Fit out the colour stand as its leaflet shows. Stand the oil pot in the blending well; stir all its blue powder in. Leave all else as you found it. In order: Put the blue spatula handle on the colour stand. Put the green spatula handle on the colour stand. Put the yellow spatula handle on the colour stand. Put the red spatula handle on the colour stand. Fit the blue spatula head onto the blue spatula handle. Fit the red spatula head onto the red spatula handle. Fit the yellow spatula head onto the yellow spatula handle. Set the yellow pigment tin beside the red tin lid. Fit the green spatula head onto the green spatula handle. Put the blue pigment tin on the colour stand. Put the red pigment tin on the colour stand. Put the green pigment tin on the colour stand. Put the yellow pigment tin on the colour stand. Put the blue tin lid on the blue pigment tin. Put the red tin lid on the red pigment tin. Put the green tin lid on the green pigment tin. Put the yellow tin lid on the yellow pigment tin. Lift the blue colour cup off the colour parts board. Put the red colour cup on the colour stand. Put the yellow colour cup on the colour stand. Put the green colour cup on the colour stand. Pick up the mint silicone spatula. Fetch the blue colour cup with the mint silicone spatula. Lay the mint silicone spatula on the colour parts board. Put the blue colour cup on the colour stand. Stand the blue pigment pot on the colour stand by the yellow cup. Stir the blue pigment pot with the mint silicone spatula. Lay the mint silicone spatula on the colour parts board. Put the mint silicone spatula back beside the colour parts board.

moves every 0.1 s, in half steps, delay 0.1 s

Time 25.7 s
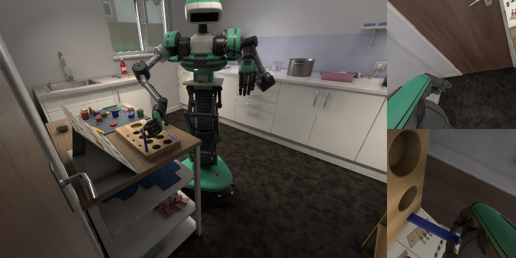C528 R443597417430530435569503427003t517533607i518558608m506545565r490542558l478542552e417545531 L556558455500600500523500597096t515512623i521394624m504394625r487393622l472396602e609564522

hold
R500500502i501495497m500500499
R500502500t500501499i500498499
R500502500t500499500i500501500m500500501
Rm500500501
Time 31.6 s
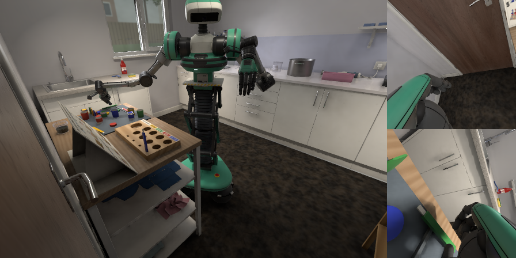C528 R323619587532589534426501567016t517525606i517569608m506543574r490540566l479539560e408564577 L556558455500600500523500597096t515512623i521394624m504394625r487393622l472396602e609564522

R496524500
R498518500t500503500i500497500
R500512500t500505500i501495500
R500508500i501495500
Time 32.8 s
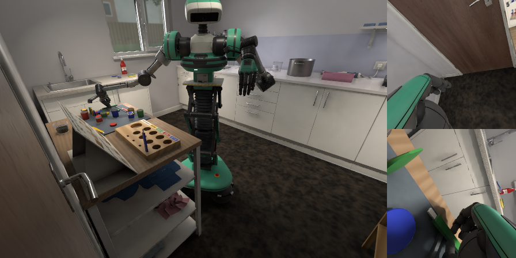C528 R323624587532589534426501567003t517532607i519558609m507543574r490540566l479539560e407563576 L556558455500600500523500597096t515512623i521394624m504394625r487393622l472396602e609564522

Rt501505497i501495496m500500497r500500497l501500497
R502490496t501507497i501494496
R507472491i501493497m500500497r500500497
R518456475498500502500i501492497m500500497r500500497l501500497
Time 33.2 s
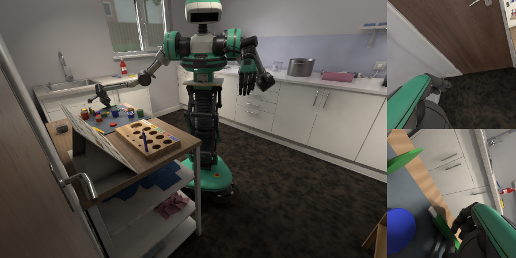C528 R323623587532589534426501567002t518533606i518558608m507543571r490540563l479539557e408564576 L556558455500600500523500597096t515512623i521394624m504394625r487393622l472396602e609564522

R533450452m500500497
R548450431492500507500m500500497r500500497
R557450420487500513500m500500497r500500497l500500498
R561452416481500519500
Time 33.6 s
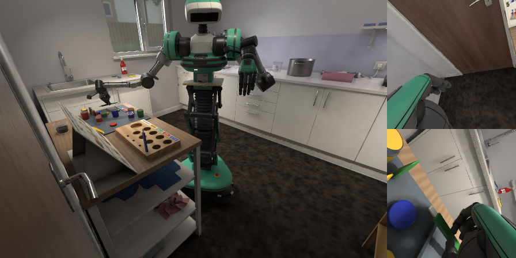C528 R330613576528591530426501567002t518533606i518558608m507543568r491540560l480539555e416572575 L556558455500600500523500597096t515512623i521394624m504394625r487393622l472396602e609564522

R562454414479502521500m500500497r499501498l500500498
R564460414477502520500
R564464412477502520500
R564468410477502520500m500501498r500501499l500501499
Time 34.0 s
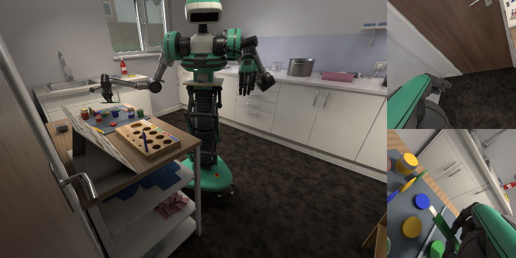C528 R342604559514598516426500567002t518533606i518558608m507543565r490541558l479539553e429579571 L556558455500600500523500597096t515512623i521394624m504394625r487393622l472396602e609564522

R564472408477502522500
R564474408477502522500e557516478
R566476407477500522500i502492495m500501499r500501499l500501499
R566478409479500519500
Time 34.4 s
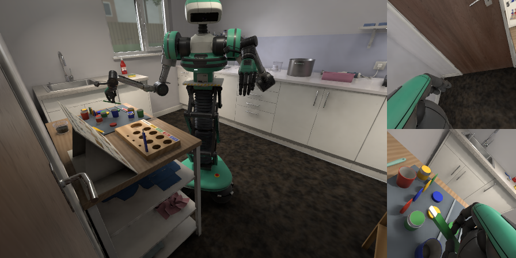C528 R355599540499600500427499568003t518533606i518558608m507544563r490541557l479540552e440583567 L556558455500600500523500597096t515512623i521394624m504394625r487393622l472396602e609564522

R566482409479500519500
R566484407477502520500
R566484407477502522500e551506485
R564484408477502522500e530506502
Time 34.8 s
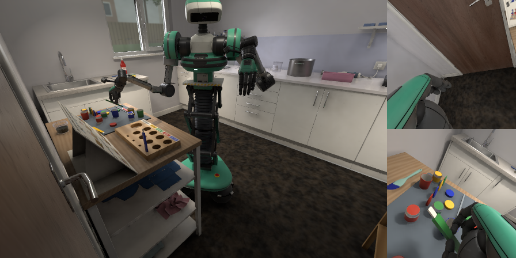C528 R368595521484598485428499569003t518533606i519558608m507545562r490542556l478541551e452584562 L556558455500600500523500597096t515512623i521394624m504394625r487393622l472396602e609564522

R564488410477500522500e520504507
R566490409477500522500e511502507
R566492409477500522500e514500497
R564492408477502522500e506498494
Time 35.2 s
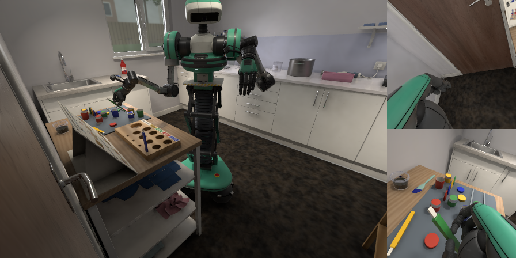C528 R381592502469590471429498570003t518533606i519558608m507545562r490542556l478541551e455585563 L556558455500600500523500597096t515512623i521394624m504394625r487393622l472396602e609564522

R566494407477500520500e501496486
R566496407479500519500e507494480
R566500407477500522500e504494474
R564502408477500522500e498490470
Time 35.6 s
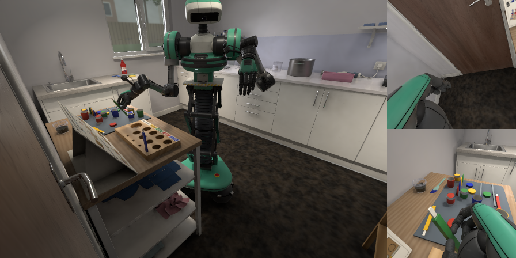C528 R394590483457580458429499571003t518533606i519558608m507545562r490542556l478541551e456584559 L556558455500600500523500597096t515512623i521394624m504394625r487393622l472396602e609564522

R562506408477500522500e500488464
R564510408477500522500e495484456
R564518408477500522500e497480450
R560522412477500520500e492474444
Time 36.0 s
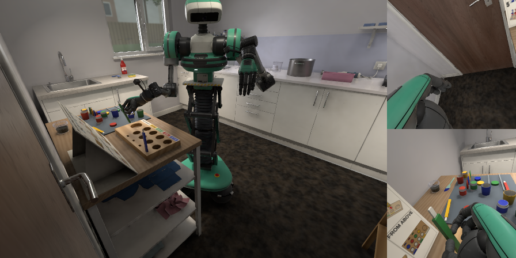C528 R407591463445564447430499571003t518533606i519558608m507545562r490542556l478541551e456580551 L556558455500600500523500597096t515512623i521394624m504394625r487393622l472396602e609564522

R559524416479500517500e502468440
R546524431483500515500e500468444
R533522452489500509500e495474456
R518518473494500504500e492482472
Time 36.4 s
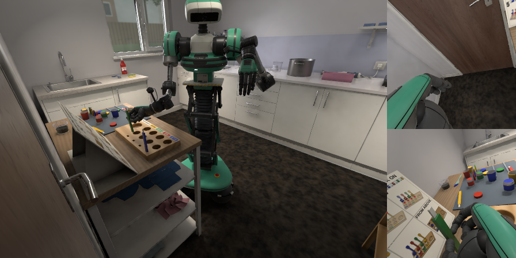C528 R417595447437549440431500572003t518533606i519558608m507545562r490542556l478541551e456574540 L556558455500600500523500597096t515512623i521394624m504394625r487393622l472396602e609564522

R507512488
R504506494
hold
R502500498
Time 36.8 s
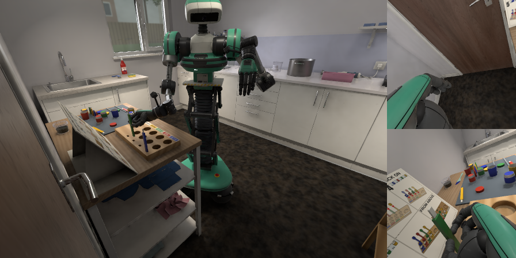C528 R419598444436548439431500572003t518533606i519558608m507545562r490542556l478541551e456573537 L556558455500600500523500597096t515512623i521394624m504394625r487393622l472396602e609564522

hold
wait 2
R498502500500502502500
R496506500500504504500
R496508498500506504500e497486482
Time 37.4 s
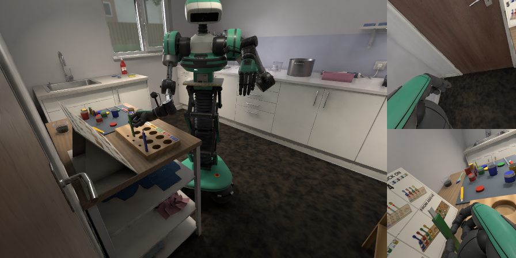C528 R419598444436547440431499573003t518533606i519558608m507545562r490542556l478541551e456572536 L556558455500600500523500597096t515512623i521394624m504394625r487393622l472396602e609564522

R494508496500508504500e495482478
R494508496500508504500e497482480
R496512500
R500512500
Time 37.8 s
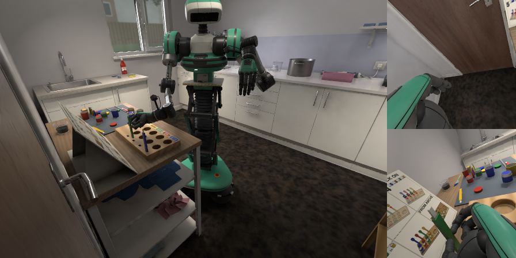C528 R418600444432546443435497576003t518533606i519558608m507545562r490542556l478541551e455569533 L556558455500600500523500597096t515512623i521394624m504394625r487393622l472396602e609564522

R500510500
R500510500e496496498
R500508502e494496498
R500508500
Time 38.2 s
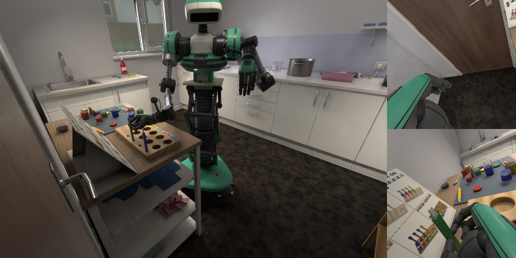C528 R418602444432546443435497576003t518533606i519558608m507545562r490542556l478541551e455568532 L556558455500600500523500597096t515512623i521394624m504394625r487393622l472396602e609564522

R500506500
R500508500
R500510502
R500512500e516504501
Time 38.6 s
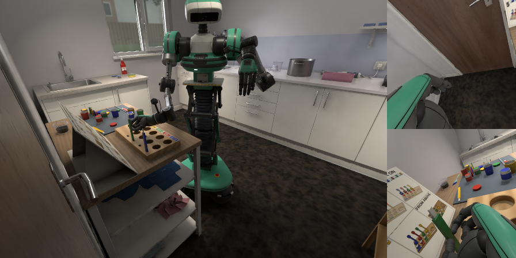C528 R418604444432546443435497576003t518533606i519558608m507545562r490542556l478541551e455568532 L556558455500600500523500597096t515512623i521394624m504394625r487393622l472396602e609564522

R500500500e500500500
hold
hold
hold
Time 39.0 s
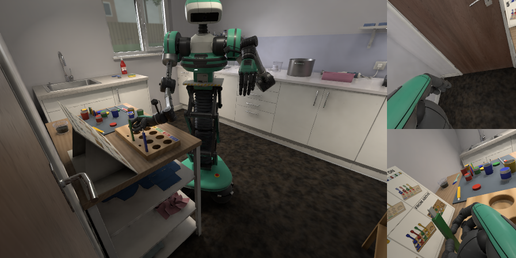C528 R418604444432546443435497576003t519533606i519558608m507545562r490542556l478541551e455568532 L556558455500600500523500597096t515512623i521394624m504394625r487393622l472396602e609564522

hold
hold
R500498500
R500488500
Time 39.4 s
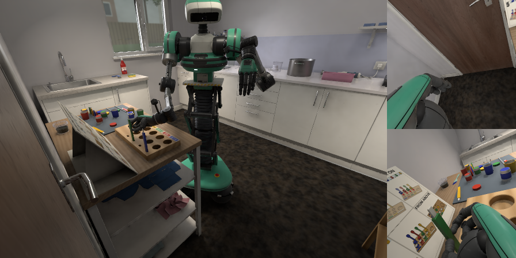C528 R418604444432546443435497576003t519533606i519558608m507545562r490542556l478541551e455568532 L556558455500600500523500597096t515512623i521394624m504394625r487393622l472396602e609564522

R500478502
R500480502
R498488500
R498492500
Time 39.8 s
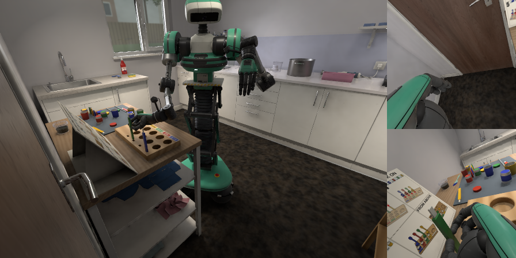C528 R418601444432546443435497576003t519533606i519558608m507545562r490542556l478541551e455569533 L556558455500600500523500597096t515512623i521394624m504394625r487393622l472396602e609564522

hold
R500498500
hold
hold
hold
